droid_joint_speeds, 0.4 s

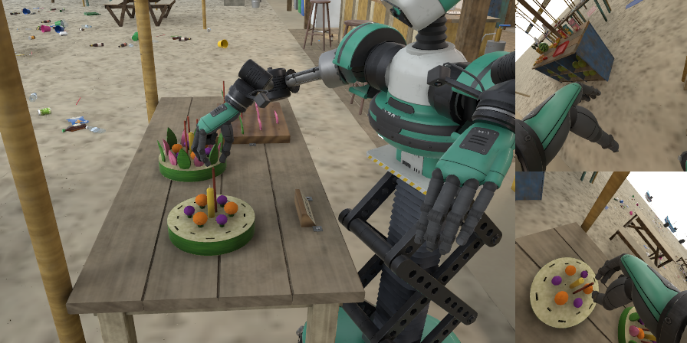R joints 60 49 -50 122 41 -93 58, 502 -163 158, 3 -2 -100, 100 -7 3, 23, tips 15 28 124, 23 66 125, 6 66 125, -10 40 66, -21 39 59. L joints 83 113 -52 136 86 -79 47, 350 401 281, -1 0 -100, -94 -34 0, 96, tips 15 12 123, 21 -106 124, 4 -106 125, -13 -107 122, -28 -104 102. Torso joints 258. Base. Camera 789 763 612, -35 -82 -45, -92 40 0

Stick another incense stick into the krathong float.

[0.04, 0.29, 0.18, 0.01, 0.32, 0.10, -0.18, 0.76, 0.000, 0.000, 0.000, 0.000, 0.000, 0.000, 0.000, 0.000, 0.000, 0.000, 0.000, 0.000, 0.000, 0.000, 0.000, 0.00, 0.00, -0.01, -0.01, 0.00, 0.01, -0.01, 0.00, 0.000, 0.000, 0.000, 0.000, 0.000, 0.000, 0.000, 0.000, 0.000, 0.000, 0.000, 0.000, 0.000, 0.000, 0.000, -0.001, 0.000, 0.000, 0.000]
